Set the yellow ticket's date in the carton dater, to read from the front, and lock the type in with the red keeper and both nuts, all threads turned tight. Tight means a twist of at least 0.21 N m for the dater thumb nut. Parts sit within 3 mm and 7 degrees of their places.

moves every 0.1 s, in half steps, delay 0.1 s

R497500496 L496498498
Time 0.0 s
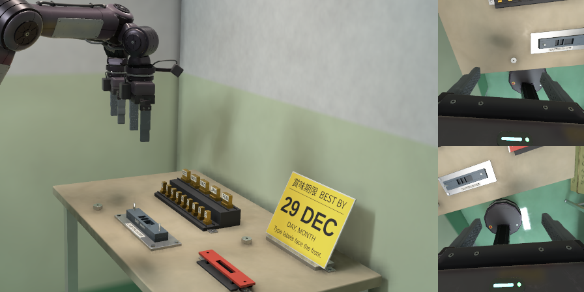C514 R462585604500600500533500406110e407519549 L433598706500600500534500406110e357529701

R498496499 L498496499
R498488499e503492506 L499488497e508492497
R498478499e504480505 L497478496e507480499
R497468496e505470503 L497468496e507470499
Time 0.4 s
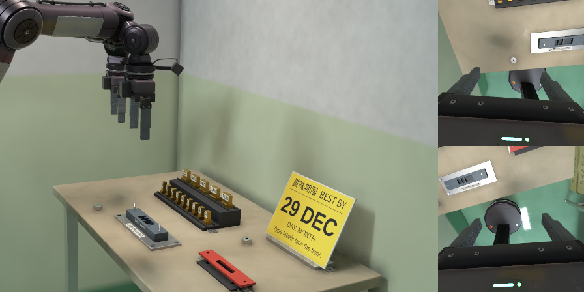C514 R462583604500600500533500406110e406518549 L433596706500600500534500406110e357528701

R497460496e503464506 L496460498e506462497
R497452496e500460509 L498452499e508458493
R496448498e497458514 L499446497e509458491
R498454499e499460511 L497452496e507460495
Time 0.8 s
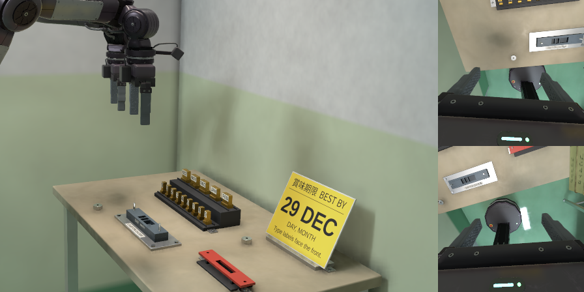C514 R462574604500600500533500406110e406510550 L433586706500600500534500406110e357520701

R499460497e503462506 L497458496e508462497
R497460496e503462506 L498460499e508462497
R496462498e504462505 L498462499e507462499
R496460498e506462505 L497460496e507462499
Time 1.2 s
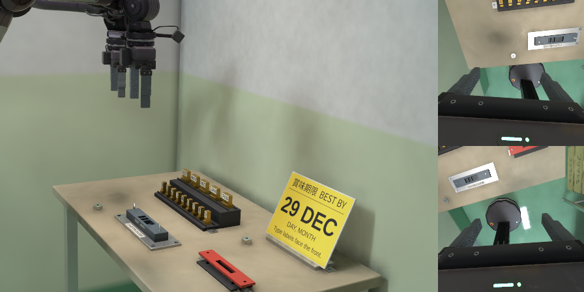C514 R462564604500600500533500406110e406500550 L433577706500600500534500406110e357510700

R499458497e505462507 L497456496e508460497
R499460497e503462506 L496458498e508460497
R497458496e503462506 L498458499e508460497
R496456498e503460506 L499458497e508460497
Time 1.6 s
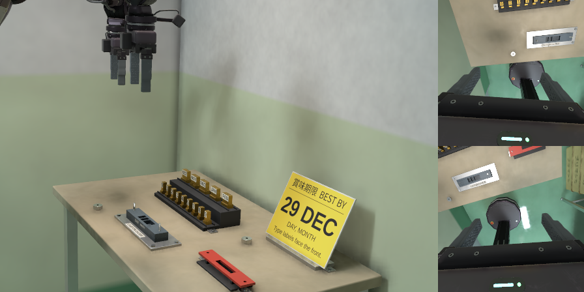C514 R462556604500600500533500406110e406491550 L433568706500600500534500406110e357501700

R496456498e503460506 L497456496e508460497
R497458496e503460506 L497458496e508460497
R497460496e503462506 L496458498e508460497
R498462499e504462505 L496460498e507462499
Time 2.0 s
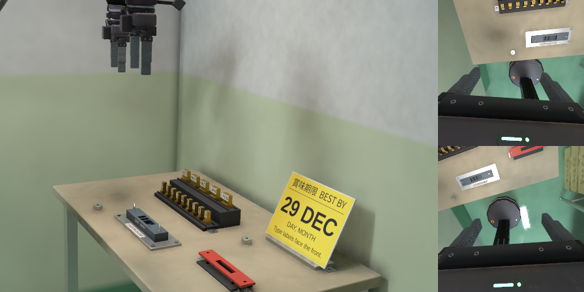C514 R462546604500600500533500406110e406482550 L433559706500600500534500406110e357492700

R498458499e503460506 L497458496e508460497
R497456496e503460506 L499456497e509460496
R497458496e503462506 L498458499e508460497
R497462496e506462505 L496460498e507462499
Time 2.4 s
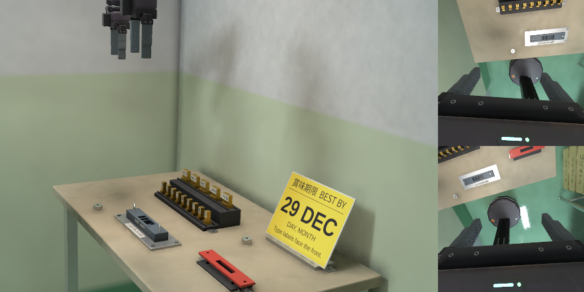C514 R462537604500600500533500406110e406473550 L433549706500600500534500406110e357483700

R496466498e508464502 L497464496e506464501
R496474498e511468501 L497474496e507468504
R499484497e508482502 L497484496e508482502
hold
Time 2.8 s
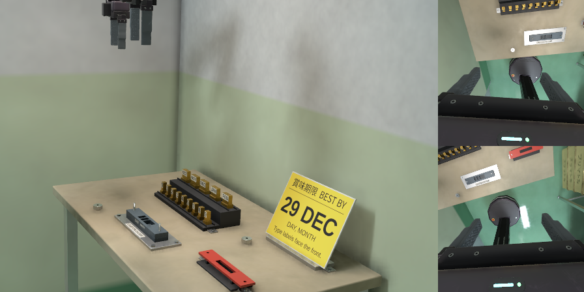C514 R462530604500600500533500406110e406464549 L433543706500600500534500406110e357475701

L498498499
hold
hold
hold
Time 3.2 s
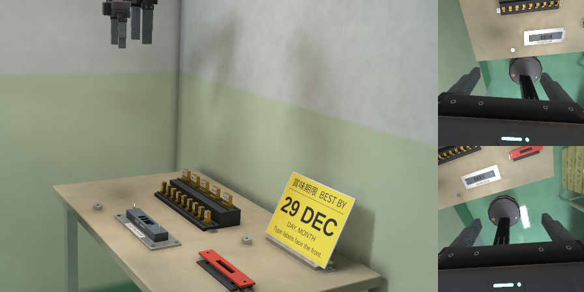C514 R463530604500600500533500406110e407464549 L433543706500600500534500406110e357474702

B501500500
B505498502
B512495506
B520492510
B527490513
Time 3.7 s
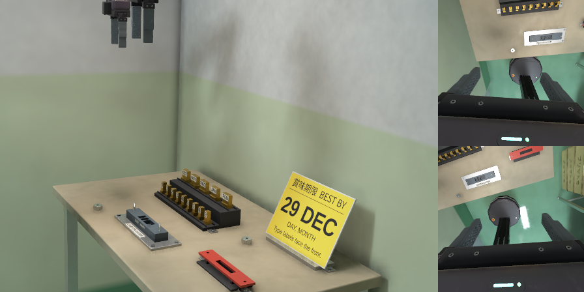C514 R464530605500600500534500406110e410464550 L434542707500600500535500406110e359474702

B532487516
B537485518
R496498495 B541484520
B544484521
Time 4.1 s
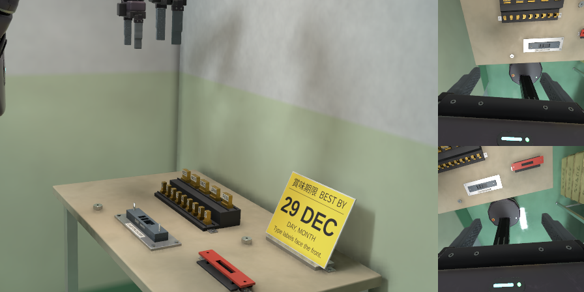C514 R480530611499600500538500408110e427464553 L445543712500600500539500408110e370474702

B545484522
B544484521
B542484521
B540485519
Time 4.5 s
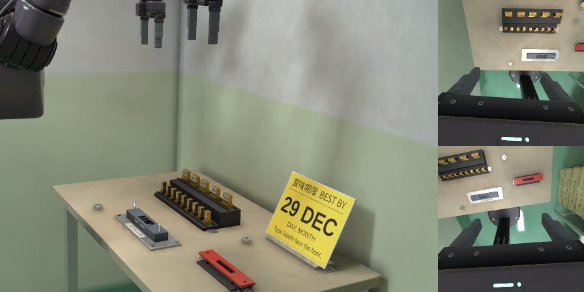C514 R499530620500600500544500410110e450464559 L458543718500600500545500411110e383474704

B536486517
B531488515
B525490513
B518493509
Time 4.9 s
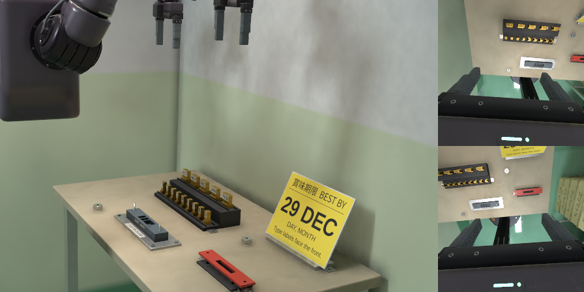C514 R516530629499600500549500413110e469463565 L469543725500600500550500413110e394474707

B510496505
hold
hold
hold
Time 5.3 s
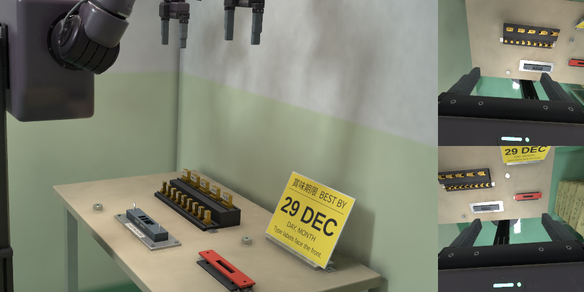C514 R520530632500600500551500414110e476463567 L472543727500600500551500414110e397474708

hold
hold
R505528487500470500460 L515528492500512500460e515504501
R501554471500438500460 L523554485500526500460e519512507
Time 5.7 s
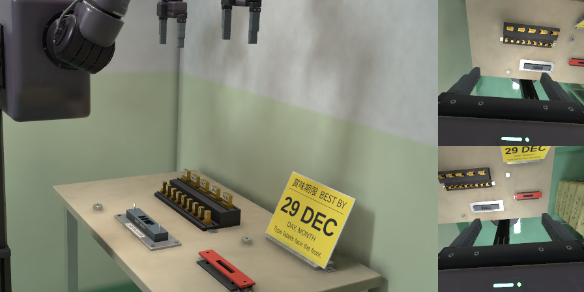C514 R519530632500600500551500414110e476464568 L471542727500600500551500414110e398474707

R495566461500424500460e531520453 L524568479500534500460e525522513
R494568459502418501500e543530452 L527570478501536498500e529524513
R496572460502416501500e543532457 L526572480501536498500
R498572461500416500460e542536463 L527572482500536500460e539534516
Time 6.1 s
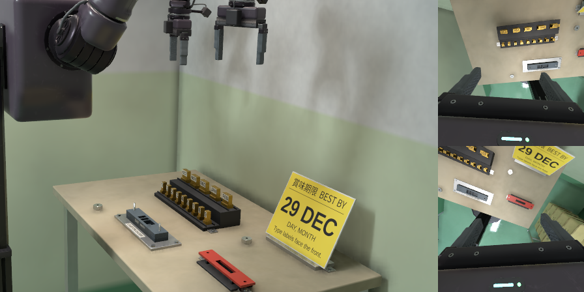C514 R519544625500600500588500453099e482467557 L477557724500600500530500405100e402477710

R496572464501416498474e543544464 L529574483500536500460e543548522
R496572464501414498500e538544466 L529576483498534499460e542550519
R497572462500414500500e535542471 L527574482499534497473e541548517
R497570462500416500500e531538475 L527572482501536498500e544548511
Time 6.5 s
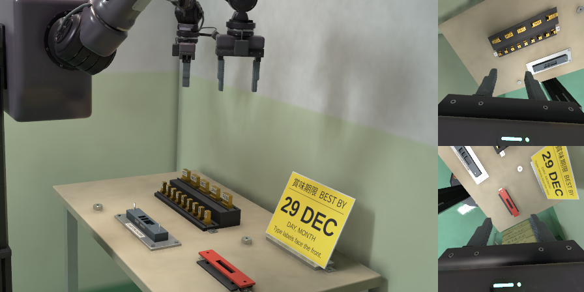C514 R519560617500600500599500516063e490476547 L484574720499600500503500400042e410486714

R495570461500416500500e528542476 L527572482501536498500e546552508
R495572461501416498500e529548474 L527574482500536500500e546558506
R496572464501416498500e529554474 L526574484500536500500e546558502
R496572464500414500500e528554476 L527574482501536498500e544556498
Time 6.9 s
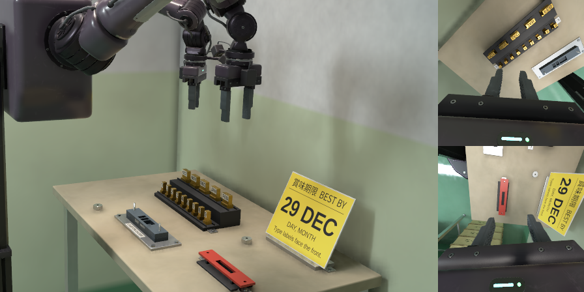C514 R519576609500600500569500573058e496486540 L490590717499600500475500403030e418497716

R497572462498414499500e525558477 L526574484501536498500e544556493
R496572464501414498500e522560475 L526574484498536499500e543558491
R496572469501416498500e517556480 L521576486498536499500e540560489
R495574470501416498500e516554486 L517578489501536498500e536556483
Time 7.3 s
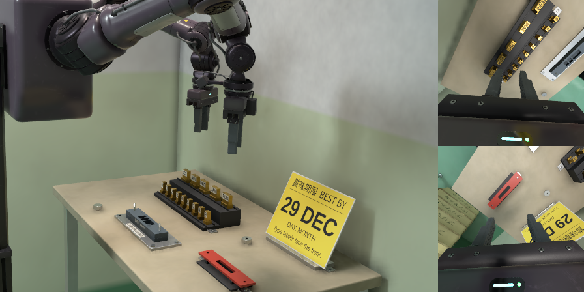C514 R519593601499600500510500599058e501499533 L497607713499600500449499414030e427509716

R495576475501414498500e515558488 L513580493501534498500e533558483
R497576480501414498500e515560492 L509578496501534498500e529560483
R498576486500414500500e515558501 L505580496501536498500e524564483
R497578489500414500500e514560503 L501580498500536500500e525560482
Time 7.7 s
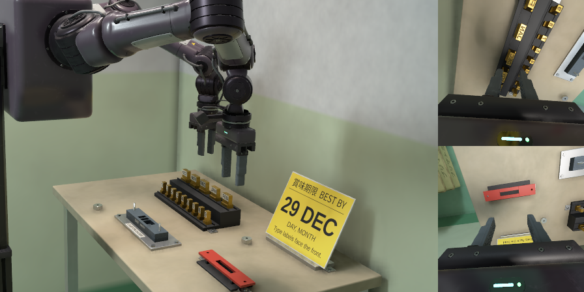C514 R519610596500600500448499585058e504511529 L501625711499600500428500431030e433521713

R496578495501416498500e513560509 L498570499500528500500e517554480
R496580498501416498500e512552515 L496556500501520498500e511550488
R497578501501414498500e513542523 L496532500501512498500e505534491
R497578501501414498500e515540523
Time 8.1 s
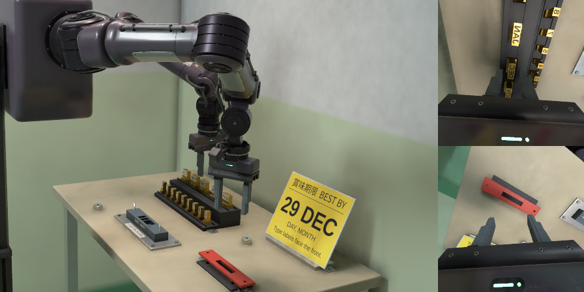C514 R519628594499600500407499536058e507524530 L501641711499600500414499448030e436533710

R497578501501416498500e511540526 Le505504494
R496578500501418498500e510540525
R497568501501430498500e509536527
R497556501500448500500
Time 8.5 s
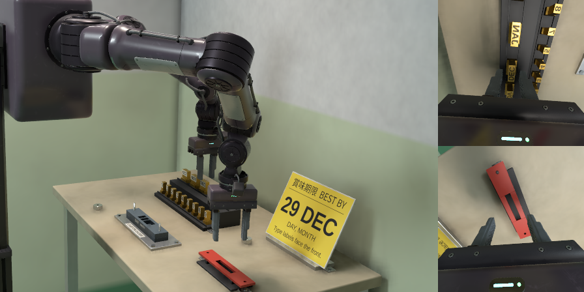C514 R518646594500600500404500473058e509533535 L501642711500600501413500450030e436534710

R497530501500470500500
hold
R496498500
hold
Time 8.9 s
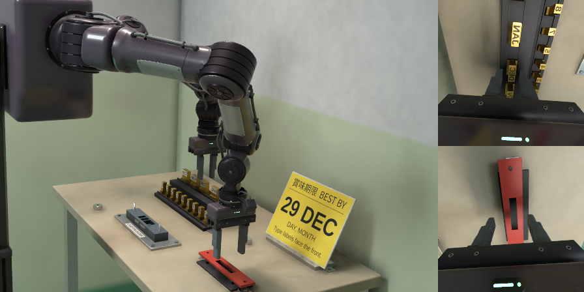C514 R518654594499600500414499449058e510536538 L501642711499600501413500450030e436534710

hold
R498498499
L496500500
R496496500 L493498501
L493498501
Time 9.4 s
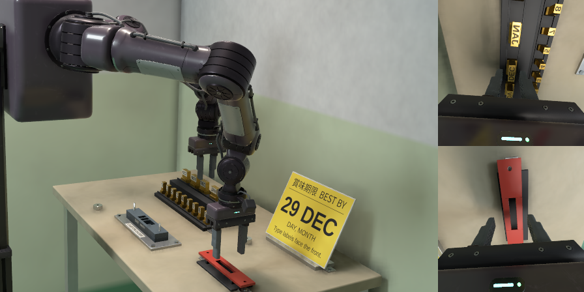C514 R518654594499600500414499449058e510536538 L501642711499600501413500450030e436534710

hold
hold
hold
L496516500498500499500
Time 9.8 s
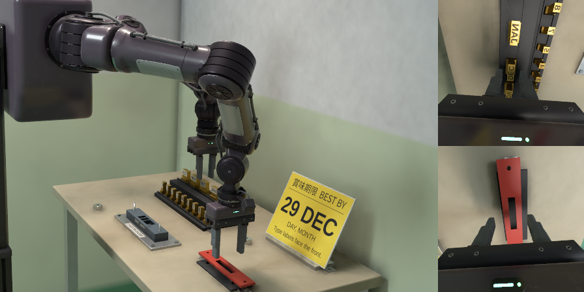C514 R518654594499600500414500449058e510536538 L501642711500600501414500450030e436534711

L496534500
L496536500
L498526499
L498514499
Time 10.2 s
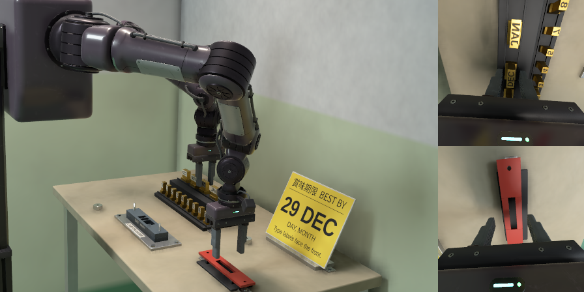C514 R518654594499600500414499449058e510536538 L501649711500600500414500450030e437538709

hold
hold
L496496500498500499470
hold
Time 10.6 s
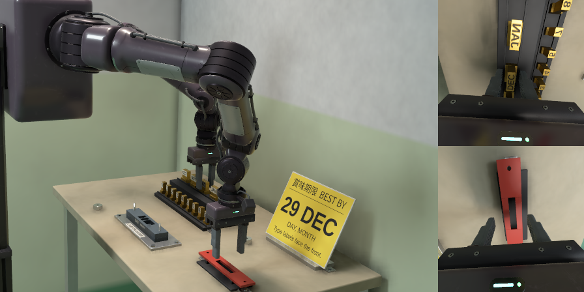C514 R518654594499600500414500449058e510536538 L501650711500600500413500450030e437539709

hold
hold
hold
hold
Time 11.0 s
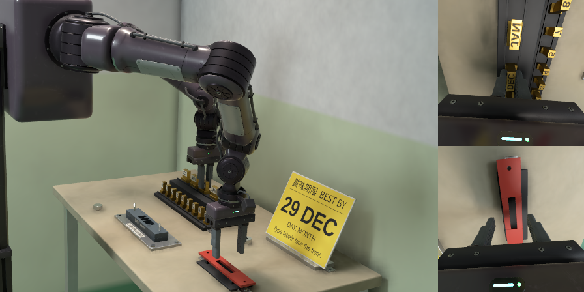C514 R518654594499600500414499449058e510536538 L501650711500600499413499450013e437539709

L496496500
L492478494
L487462482
L465468450
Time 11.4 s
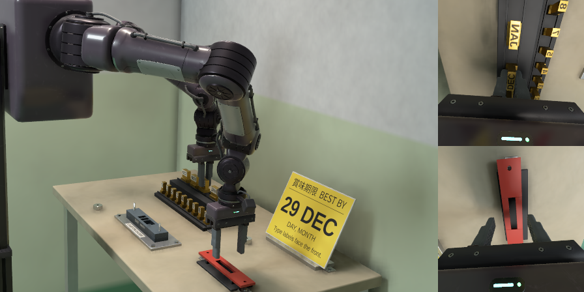C514 R518654594499600500414499449058e510536538 L500647710500600499413500450012e436538710

L447480423e482480522
L439494410
L440500406500500500500
L440506406
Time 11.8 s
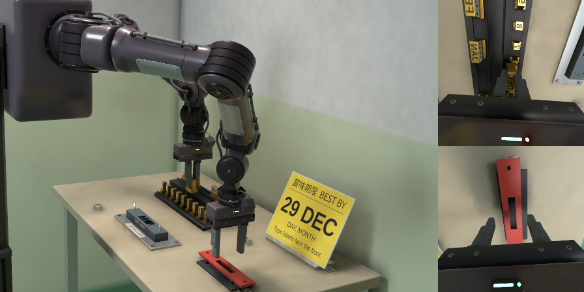C514 R518654594500600500414500450058e510536538 L490644693500600499413500450012e431533715

L441506409
L440506406e509510491
L440506408e518512482
L440506408500502500500
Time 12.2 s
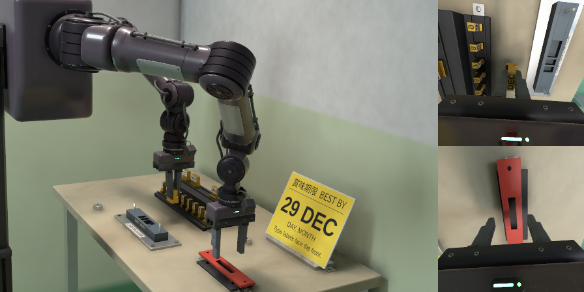C514 R518654594499600500414499449058e510536538 L477646672500600499414500450012e431535716

L440506411
L451508425
L464512443
L480512469
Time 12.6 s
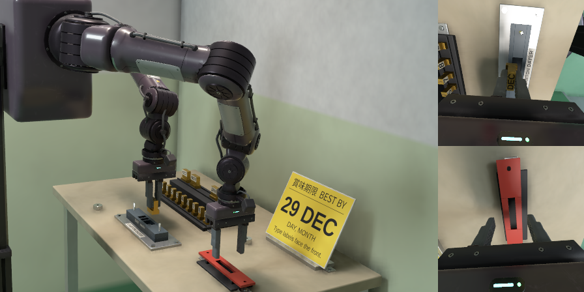C514 R518654594499600500414500449058e510536538 L466648654500600500413500450012e434540711

L491510491
L496508503
L496508503
L497506501
